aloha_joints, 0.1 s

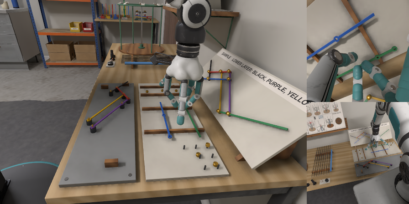R joints 15 65 75 1 40 -7, 663 -161 46, 0 1 -100, 99 -15 0, 12, tips 0 -14 147, 113 -36 129, 9 11 147, -8 11 146, -112 -37 129. Torso joints 734. Camera 425 -589 320, 29 82 -49, 95 -31 4
[0.265, 1.136, 1.316, 0.010, 0.693, -0.126, 0.08, 0.000, -0.014, 0.147, 0.113, -0.036, 0.129, 0.009, 0.011, 0.147, -0.008, 0.011, 0.146, -0.112, -0.037, 0.129, 0.734]

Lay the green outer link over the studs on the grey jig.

[0.287, 1.204, 1.182, -0.004, 0.752, -0.086, 0.08, 0.000, -0.014, 0.147, 0.113, -0.036, 0.129, 0.009, 0.011, 0.147, -0.008, 0.011, 0.146, -0.112, -0.037, 0.129, 0.734]
